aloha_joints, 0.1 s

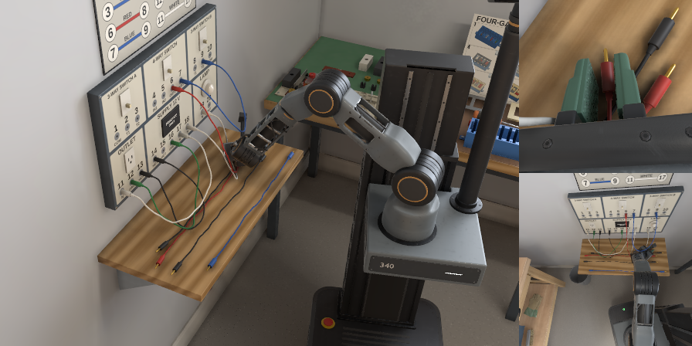R joints 107 50 96 -103 41 -40, -227 -524 25, -77 -34 -54, -40 92 0, 19. Torso joints 466. Base. Camera 1388 -236 1213, -78 -10 -62, -15 99 3
[1.869, 0.873, 1.670, -1.803, 0.717, -0.706, 0.20, 0.466, 0.000, 0.000, 0.000]

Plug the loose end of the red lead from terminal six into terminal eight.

[1.870, 0.883, 1.664, -1.806, 0.714, -0.703, 0.20, 0.466, 0.000, 0.000, 0.000]
